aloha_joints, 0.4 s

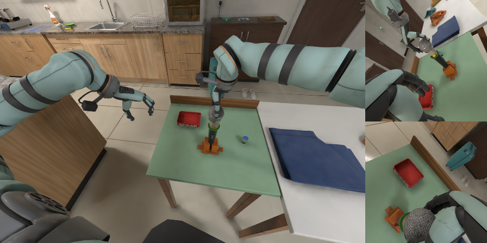R joints 113 21 -88 66 -106 89 -153, 516 82 240, -40 -10 -91, 88 23 -41, 50, tips 12 7 105, 19 70 105, 3 70 105. L joints 10 87 16 128 123 -82 23, 384 304 273, 0 0 -100, -73 68 0, 48, tips 12 -9 104, 18 -69 105, 4 -70 105. Torso joints 238. Base. Camera 140 36 583, 62 30 -73, 39 -92 -5
[0.180, 1.526, 0.280, 2.236, 2.149, -1.426, 0.398, 0.59, 0.012, -0.009, 0.104, 0.018, -0.069, 0.105, 0.004, -0.070, 0.105, 1.968, 0.360, -1.544, 1.157, -1.858, 1.553, -2.664, 0.62, 0.012, 0.007, 0.105, 0.019, 0.070, 0.105, 0.003, 0.070, 0.105, 0.238, 0.000, 0.000, 0.000]

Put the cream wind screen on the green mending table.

[0.273, 1.537, 0.179, 2.239, 2.123, -1.405, 0.425, 0.60, 0.012, -0.009, 0.104, 0.018, -0.069, 0.105, 0.004, -0.069, 0.105, 1.992, 0.478, -1.565, 1.136, -1.831, 1.610, -2.707, 0.44, 0.015, 0.032, 0.101, 0.018, 0.052, 0.102, 0.003, 0.062, 0.103, 0.238, 0.000, 0.000, 0.000]
